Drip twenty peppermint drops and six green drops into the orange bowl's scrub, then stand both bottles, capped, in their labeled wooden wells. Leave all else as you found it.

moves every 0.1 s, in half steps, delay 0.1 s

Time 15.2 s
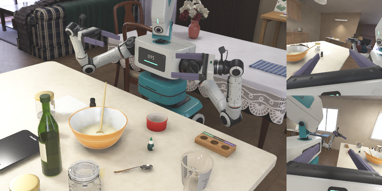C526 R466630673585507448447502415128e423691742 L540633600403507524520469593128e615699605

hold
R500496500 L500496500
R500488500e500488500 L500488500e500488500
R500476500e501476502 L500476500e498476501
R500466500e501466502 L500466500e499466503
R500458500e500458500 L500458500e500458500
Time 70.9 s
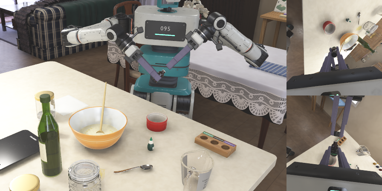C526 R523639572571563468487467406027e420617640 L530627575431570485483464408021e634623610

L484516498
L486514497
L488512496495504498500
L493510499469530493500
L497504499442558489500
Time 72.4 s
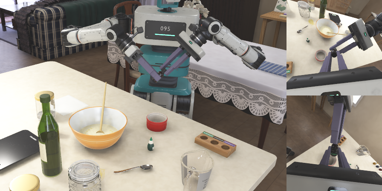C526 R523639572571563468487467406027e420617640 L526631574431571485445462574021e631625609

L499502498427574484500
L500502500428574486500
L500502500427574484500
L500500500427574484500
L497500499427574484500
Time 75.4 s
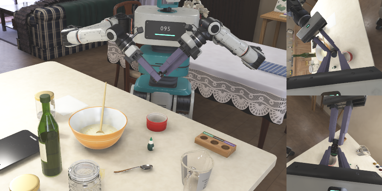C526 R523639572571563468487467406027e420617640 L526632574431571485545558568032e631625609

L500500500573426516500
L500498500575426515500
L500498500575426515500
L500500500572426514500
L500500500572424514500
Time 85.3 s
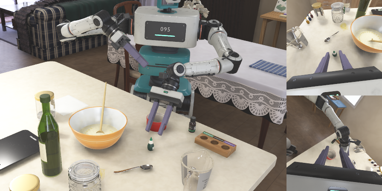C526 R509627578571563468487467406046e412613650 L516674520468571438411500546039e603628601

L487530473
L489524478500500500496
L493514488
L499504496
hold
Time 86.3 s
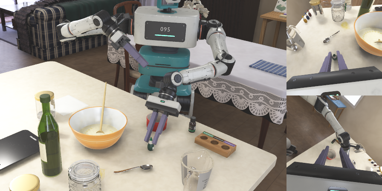C526 R509627578571563468487467406046e412613650 L513680515467571438411500546022e596630601

hold
L500500500500500500495
hold
L500500500500500500495
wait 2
R507506497500500500504 L500482500
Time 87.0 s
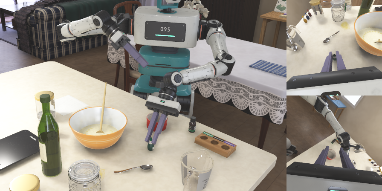C526 R509627578571563468487467406046e412613650 L513680515467571438411500546016e596631601

R515512494 L501460502499502498500
R517514495e505494491 L501442514500518494500
R514512497e504494494 L503434529502536488500
R510504498500500500500e504500494 L507444545503556481500
R504502499 L510460556506570476500
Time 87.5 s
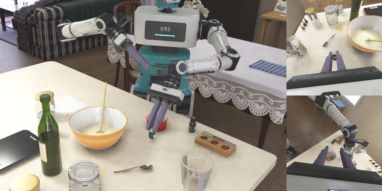C526 R512629577571563468487467406050e414613648 L514667519461573444422505562016e600624600

L510466563504578477500
L511466565501580480500
L511466565499580486500
L511466565496582491500
L513464564495582498500
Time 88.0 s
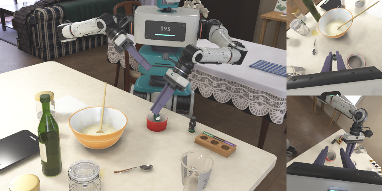C526 R512629577571563468487467406050e414613648 L516657537447582479485515598016e607617600

L513464566493582505500
L513464566492580512500
L511464566490578519500
L511462565488576524500
L513460564486574529500
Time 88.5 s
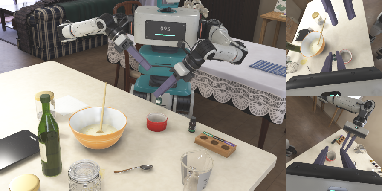C526 R512629577571563468487467406050e414613648 L520647555437576516554528580016e607617600

L514460563486572536500
L514460563487568542500
L513462559487562544500
L513464553488556539500
L509474539490542530500
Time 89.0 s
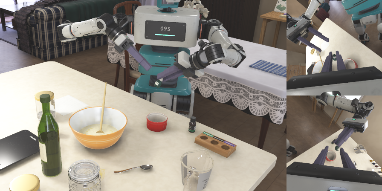C526 R512629577571563468487467406050e414613648 L524636571433556549573561530016e605620600

L506484526495526519500
L503492514497514510500
R500500500
hold
hold
hold
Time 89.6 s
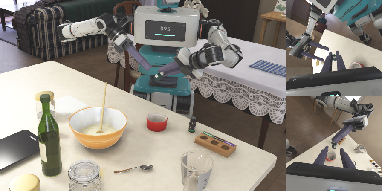C526 R512629577571563468487467406050e414613648 L525632576436550558569571515016e602621600

R512512493500500500496
R527524487
R536534483
R538534481
R535530484500500500496
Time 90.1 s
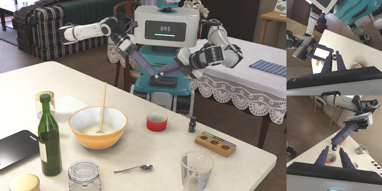C526 R518635574571563469487468406046e417615644 L525633576436550558569571515016e602621600

R527524487
R514514492
hold
hold
R498500501500500500496
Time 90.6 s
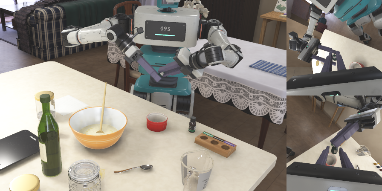C526 R523639572571563469487468406042e420617640 L525633576436550558569571515016e602621600

hold
R500500500500500500496
hold
R500500500500500500496
hold
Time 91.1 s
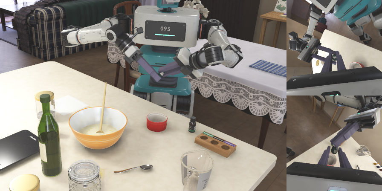C526 R523639572571563469487468406030e420617640 L525633576436550558569571515016e602621600

R500500500500500500496
hold
R501500502500500500496
hold
R500500500500500500496
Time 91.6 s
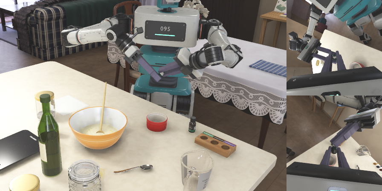C526 R523639572571563469487468406025e420617640 L525633576436550558569571515016e602621600

hold
R500500500500500500496
hold
hold
L500500500500500500516
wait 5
L501500497493496499500
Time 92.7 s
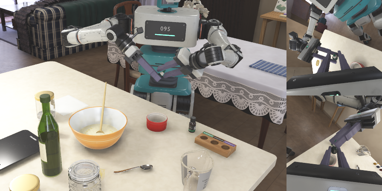C526 R523639572571563469487468406025e420617640 L525633576436550558569571515032e602621600

L501498497483490496500
L504498499470488495500
L503498497455488494500
L500498496445492496500
L500500496436496497500
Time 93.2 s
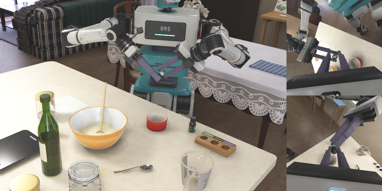C526 R523639572571563469487468406025e420617640 L525632576434564540571570504032e612621602

L500504494429502500500
L496506495426510504500
L494506496429516507500
R500500500 L494504496436522508500
L497502497444530505500
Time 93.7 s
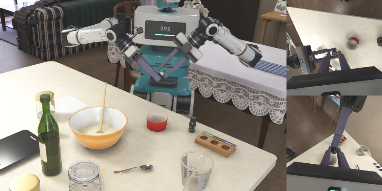C526 R523639572571563469487468406025e420617640 L524633574434575495569558457032e627622606

L499502498452538498500
L500500500467532494500
L500500500486516497500
hold
L500500500
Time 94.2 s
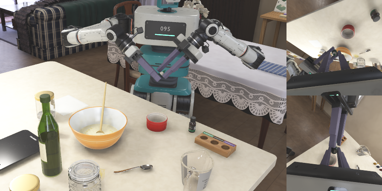C526 R523639572571563469487468406025e420617640 L524634574431571485553535422032e630625608

hold
hold
hold
L500500500500500500493
hold
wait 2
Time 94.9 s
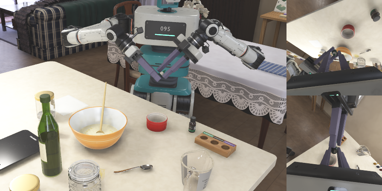C526 R523639572571563469487468406025e420617640 L524634574431571485552535422032e630625608

L500500500500500500493
hold
L500500500500500500493
hold
L500500500505494502500
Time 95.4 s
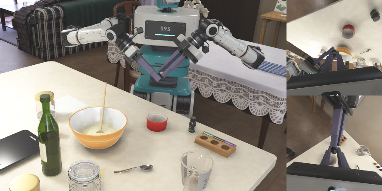C526 R523639572571563469487468406025e420617640 L524634573431571485553535423015e630625608

L500500500531468507500
L500500500558440511494
L500500500571428515500
L498500501573426516500
L500500500573426516500
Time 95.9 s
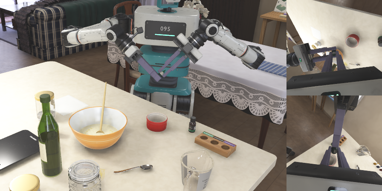C526 R523639572571563469487468406025e420617640 L524634573431571485572565474015e630625608

L500498500573426516500
L498498501573426516500
L498500501573426516500
L498500501573426516500
L500500500573426516500
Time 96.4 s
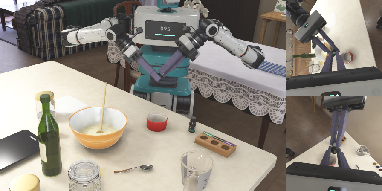C526 R523639572571563469487467406025e420617640 L524634573431571485545559567015e630625608

L500498500573426516500
L500498500572426514500
L498498501572426514500
L498500501571426517500
L498500501571426517500
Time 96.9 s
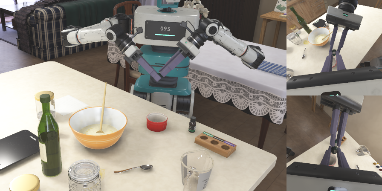C526 R523639572571563468487467406025e420617640 L524633574431571485477498597015e630624608

L500500500573426516500
L499498498572426514500
L499498498572424514500
L499498498573424516500
L500500500571426517500
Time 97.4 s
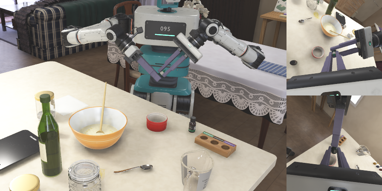C526 R523639572571563468487467406025e420617640 L524633574431571486430439537015e630624608

L500500500572426514500
L499500498572426514500
L499500498572426514500
L499500498572424514500
L500500500572424514500
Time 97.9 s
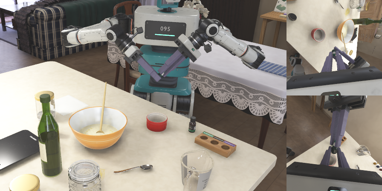C526 R523639572571563468487468406025e420617640 L524633574431571486448437442015e630624608

L500500500566430515511
L500500500542458509500
L499500498514486503500
L499500498
L500500500500500500500
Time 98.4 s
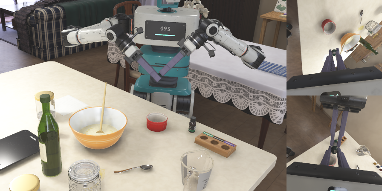C526 R523639572571563469487468406025e420617640 L524633574431571485484465408021e630624608

hold
L500500500496506500500
L500500500467532494500
L500500500439560488500
L500500500428574486500
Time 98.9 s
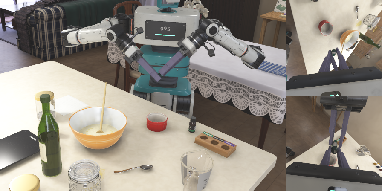C526 R523639572571563469487468406025e420617640 L524633574431571485473456414026e630624608

L500500500427576484500
L500500500427574484500
L500500500425574485500
L500500500425576485500
L500500500428576486500
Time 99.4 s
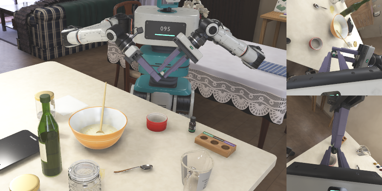C526 R523639572571563469487468406025e420617640 L524633574431571485428431506026e630624608

L500500500428576486500
L500500500432570486500
L500500500458542491500
L500500500484514498500
hold
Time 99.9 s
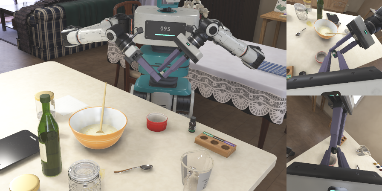C526 R523639572571563469487468406025e420617640 L524633574431571485445461574026e630625608

L500500500500500500493
hold
L500500500
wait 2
L500500500500500500493
hold
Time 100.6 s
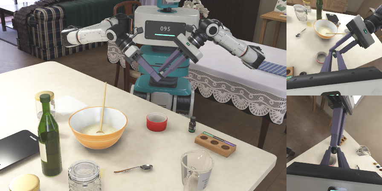C526 R523639572571563469487468406025e420617640 L524633574431571485445462574019e630625608

L500500500500500500494
L500500500507494501500
L500500500533468506494
L500500500558440511500
L500500500571428515500
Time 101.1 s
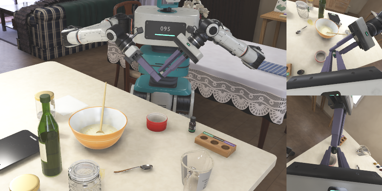C526 R523639572571563469487468406025e420617640 L524633573431571485438453563016e630625608

L500500500573426516500
L500500500575424515500
L498498501575424515500
L498498501573426516500
L500500500573426516500
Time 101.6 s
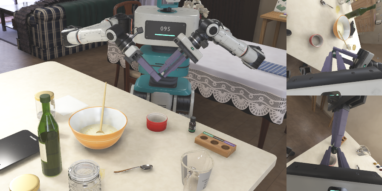C526 R523639572571563469487468406025e420617640 L524633573431571485435430469016e630624608

L500500500575424515500
L500498500570430513500
L503496501542458509500
L505494502514486503500
hold
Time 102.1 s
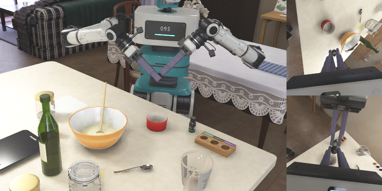C526 R523639572571563468487467406025e420617640 L525633574431571486482464408016e631624608

hold
hold
L512488502
L526474505
L535464507
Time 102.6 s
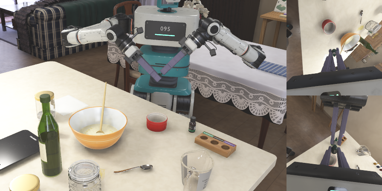C526 R523639572571563469487468406025e420617640 L526631574431571486483465408016e631624609

L540460508
L545454510
R497500499 L548450511
R484496487495504504500 L540458510500500500500
R467492472490506506500 L528474506
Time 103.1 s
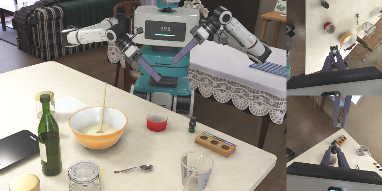C526 R523639572571563469487468406025e420617640 L538619576431571485483464408016e638618612

R450486455485508510500 L512488502
R433482441480512514500
R421484432477514518500
R416490430478516520500 L500500500
R416496430478516522500
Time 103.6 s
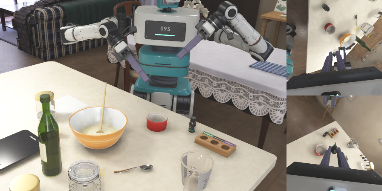C526 R508636558560564453484452414025e418614643 L541616577431571485483465408016e639617613

R416504430479514523500
R417510432482514524500e497490499
R415516433484516526500e501490497
R416524435487516527500e506496493
R421530437489514526500e506502489
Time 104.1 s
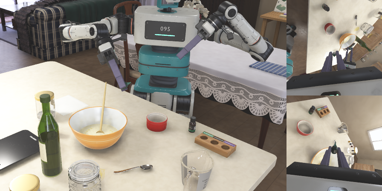C526 R484637539538565434486434427025e417612644 L541616577431571485483465408016e639617613

R424532440489512526500e510502487
R432532448490512523500
R450526460494510517500
R468518474496506512500
R485508489
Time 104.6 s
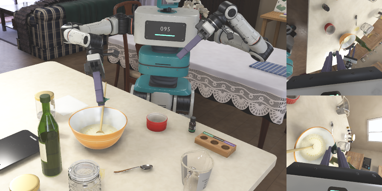C526 R465646524516565425494425434025e420613640 L541616577431571485483465408016e639617613

hold
hold
hold
R503492492495476530500
R504482483490450560500
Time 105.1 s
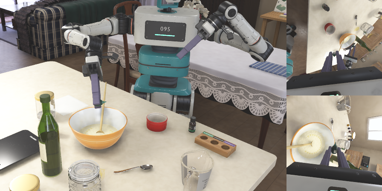C526 R463647523514564425495424435025e420613640 L541616577431571485483465408016e639617613

R505478481489440569500
R509480479489440569500
R511482478487442570500
R513484480487440570500
R513486484488440572500
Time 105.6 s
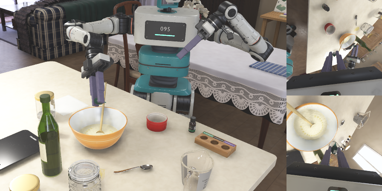C526 R465642517514564425569439461025e425608636 L541616577431571485483465408016e639617613

R514490486487446565500
R504494490492466540500
R494498491497488514500
R491500493
R491500495
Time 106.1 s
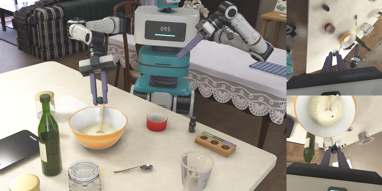C526 R467639514514564425597476498025e428605633 L541616577431571485483465408016e639617613

R490500496
R488500496
R488500496
R488500496
R488500498
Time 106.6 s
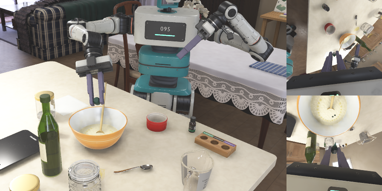C526 R464639512514564424597476498025e428605633 L541616577431571485483465408016e639617613

R489500500
R487500501
R486500501
R488500503
R488500503
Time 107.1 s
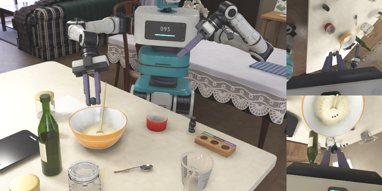C526 R461639512514564424597476498025e427606634 L541616577431571485483465408016e639617613

R489500504
R490500506
R491500506
R491500506
R490500508
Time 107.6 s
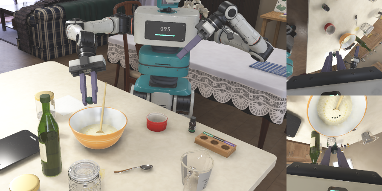C526 R458639514514564424597476497025e425606635 L541616577431571485483465408016e639617613

R490500508501502497500
R484502509504516479500
R478506511507534458500
R474510515510548444500
R475512519513556435500
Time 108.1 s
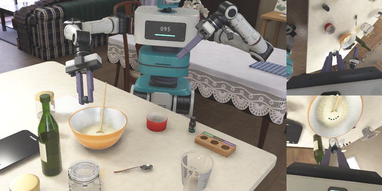C526 R454640516514564425591461484025e422607638 L541616577431571485483465408016e639617613

R477516522513558430500
R481518523513560430500
R487520520513560430500e482510520
R492518518510556434500e484510519
R496514512508542449500e490508513
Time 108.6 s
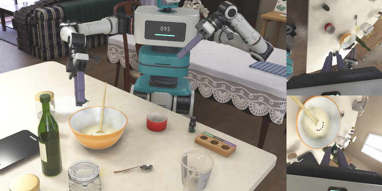C526 R448644522514565425529425441025e417611644 L541616577431571485483465408016e640616613

R499510507505524470500
R501502502503512486500
R501500502
hold
hold
